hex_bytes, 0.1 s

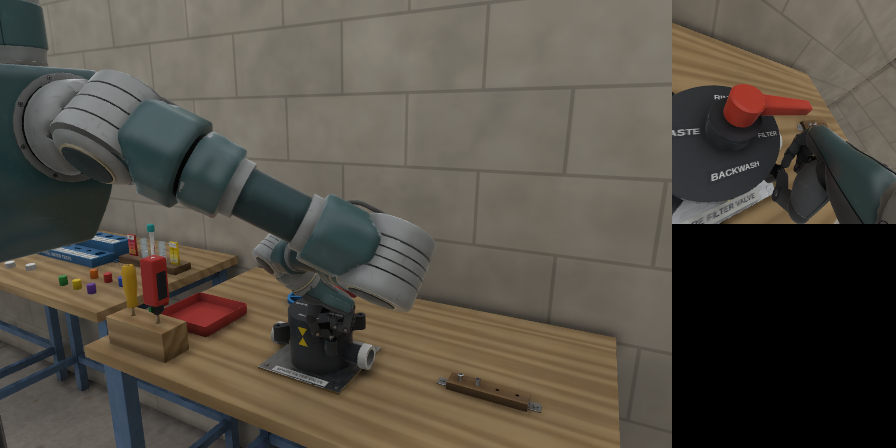R -11 442 831, -1 100 0, 96 1 26, 0, tips 18 34 106, 19 55 108, 6 43 69, -9 40 62, -21 39 56. Base. Camera 538, 0 24 97, 100 1 0

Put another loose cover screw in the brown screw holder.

7FC7FD7D4800800800FFF800800800800800800800800800800800800800800800800800800
